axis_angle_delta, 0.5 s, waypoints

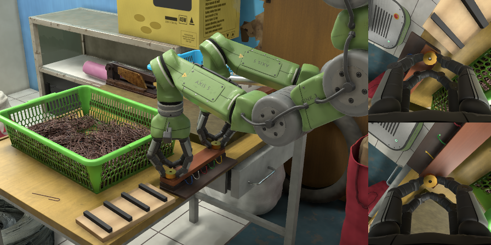R 484 -57 49, 0 0 -100, 75 66 0, 20, tips 17 -17 147, 18 19 147, -18 5 142, -18 -5 142. L 490 135 48, 0 0 -100, 86 51 0, 20, tips 19 18 146, 18 -18 146, -18 -5 141, -18 4 141. Base. Camera -127 933 621, 54 -74 -41, -81 -58 -1

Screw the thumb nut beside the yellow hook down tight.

right position: -0.1 -0.1 0.0; rotation: 0.01 -0.05 -1.00 4.0; gripper: 0.5; thumb: 0.1 3.4 -2.0; index: -0.1 -4.7 -3.0; middle: 0.0 -3.3 -2.4; ring: 0.0 3.3 -2.5
left position: -0.3 -0.1 0.0; rotation: -0.02 0.06 -1.00 6.3; gripper: 0.5; thumb: -0.1 -3.5 -2.0; index: 0.0 4.6 -3.0; middle: 0.0 3.0 -2.2; ring: 0.0 -3.1 -2.3
base: 0.0 0.0 0.0
